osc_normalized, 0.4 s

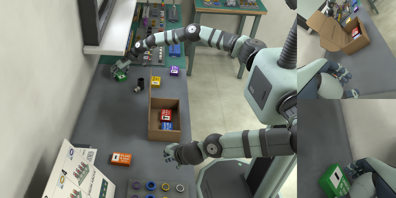R 669 -482 26, 20 -19 -96, 91 41 11, 64, tips 13 1 104, 18 78 105, 3 78 105, -10 78 102. L 504 215 128, -1 -1 -100, -33 94 0, 24, tips 13 -21 104, 17 -58 105, 4 -58 105, -10 -58 102. Base. Camera 700 781 936, -12 -75 -66, -99 13 3

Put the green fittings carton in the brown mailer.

[-0.002, 0.002, -0.061, 0.000, 0.000, 0.000, -0.57, 0.000, 0.000, 0.000, 0.000, 0.000, 0.000, 0.000, 0.000, 0.000, 0.000, 0.000, 0.000, -0.002, 0.002, 0.001, 0.000, 0.000, 0.000, 0.38, 0.000, 0.000, 0.000, 0.000, 0.000, 0.000, 0.000, 0.000, 0.000, 0.000, 0.000, 0.000, 0.000, 0.000, 0.000]
